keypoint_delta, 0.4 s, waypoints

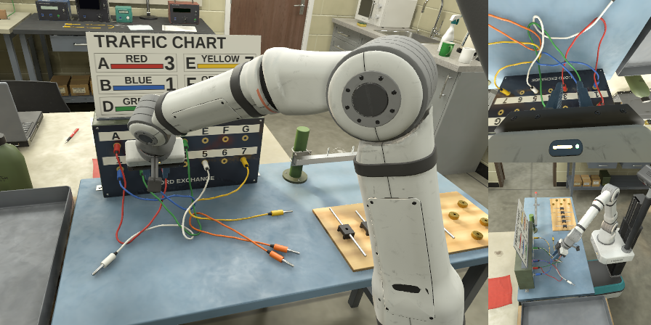R -166 445 662, -14 84 53, -96 1 -27, 27. Base. Camera 1464, 4 52 85, 100 -8 0

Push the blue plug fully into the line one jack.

R425512481497494511497493511 B500500500
